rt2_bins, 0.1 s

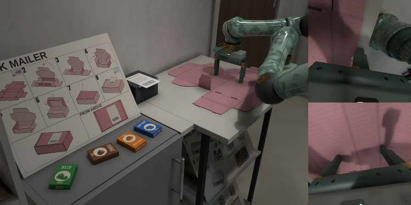R 611 -49 15, 0 0 -100, 100 -2 0, 110. L 400 -35 13, -5 0 -100, -100 2 5, 0. Base. Camera 72 1045 542, 58 -65 -49, -75 -66 -1

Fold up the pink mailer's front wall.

0 128 128 128 128 128 128 1 129 128 131 128 128 128 255 128 128 128
